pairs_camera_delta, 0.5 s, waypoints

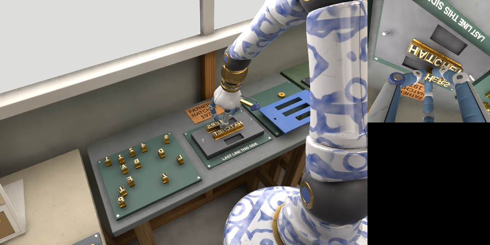R 131 -7 894, -5 67 74, -89 30 -34, 15, tips 0 -13 146, 14 8 147, -15 8 146. Base. Camera 665, -6 -72 -69

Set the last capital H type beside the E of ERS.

position x=-2 y=+4 z=+8 rotation rx=-6.2 ry=+2.5 rz=-1.9 grip=-15 thumb thumb_x=+0 thumb_y=+7 thumb_z=-3 index index_x=-14 index_y=-5 index_z=-6 middle middle_x=+13 middle_y=-4 middle_z=-6 | base forward=+0 left=+0 turn_left=+0.0
